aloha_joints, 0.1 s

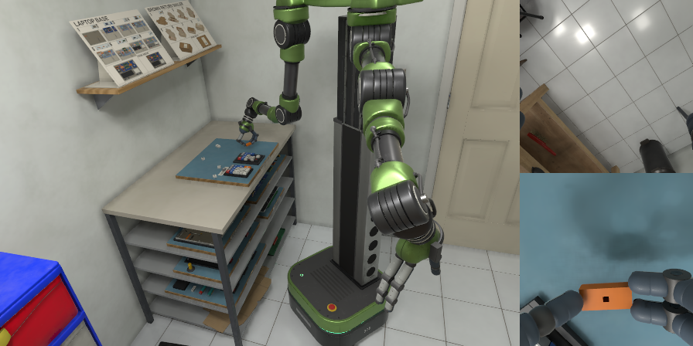R joints 89 4 85 40 -92 82, 161 -624 52, 0 -4 -100, -99 -14 0, 32, tips 0 -25 129, 12 24 130, -12 24 131. L joints 50 78 4 -31 -107 -52, 468 759 335, 0 0 -100, -100 0 0, 126, tips 0 75 145, 12 -74 147, -12 -74 147. Torso joints 810. Base. Camera 931 1069 906, -38 -78 -49, -87 48 -10
[0.867, 1.354, 0.064, -0.538, -1.874, -0.910, 1.00, 0.000, 0.075, 0.145, 0.012, -0.074, 0.147, -0.012, -0.074, 0.147, 1.550, 0.068, 1.482, 0.695, -1.599, 1.434, 0.25, 0.000, -0.025, 0.129, 0.012, 0.024, 0.130, -0.012, 0.024, 0.131, 0.810, 0.000, 0.000, 0.000]

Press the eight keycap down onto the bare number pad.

[0.868, 1.348, 0.077, -0.539, -1.880, -0.914, 1.00, 0.000, 0.075, 0.145, 0.012, -0.074, 0.147, -0.012, -0.074, 0.147, 1.597, -0.078, 1.635, 0.719, -1.390, 1.242, 0.14, 0.000, -0.022, 0.128, 0.012, 0.021, 0.129, -0.012, 0.022, 0.130, 0.810, 0.000, 0.000, 0.000]
